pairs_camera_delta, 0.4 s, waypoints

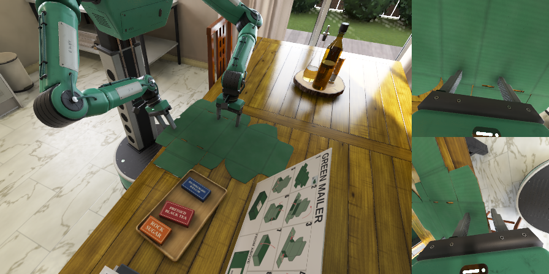R -166 -47 1007, 42 80 43, -74 3 67, 50. L 102 -77 1034, -2 71 70, -86 -37 36, 86. Base. Camera 688, 1 -71 -70

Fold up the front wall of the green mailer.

R: position x=+10 y=+1 z=-7 | L: position x=+0 y=+6 z=+6 rotation rx=-0.1 ry=-0.1 rz=+0.1 grip=+1 | base forward=+0 left=+0 turn_left=+0.0
